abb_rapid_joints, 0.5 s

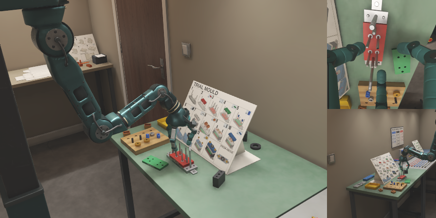R joints 2 9 103 -16 -77 -157, 485 -44 112, -1 1 -100, -89 45 1, 60, tips 0 -39 152, 33 19 152, -33 19 152. Torso joints 831. Base. Camera -147 -954 746, 49 78 -39, 83 -55 -7
MoveAbsJ [2.3,9.4,103.5,-15.6,-76.7,-156.7], vmax, fine, tool0;
g_MoveTo 60.2;
Set_thumb [0.0,-39.1,152.3];
Set_index [32.9,19.0,152.3];
Set_middle [-33.0,19.0,152.3];
Set_torso [830.6];
Set_base [0.0,0.0,0.0];

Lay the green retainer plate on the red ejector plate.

MoveAbsJ [-0.3,4.9,111.2,-20.0,-81.7,-150.9], vmax, fine, tool0;
g_MoveTo 95.8;
Set_thumb [0.0,-56.1,152.3];
Set_index [48.9,28.0,152.3];
Set_middle [-49.0,28.0,152.3];
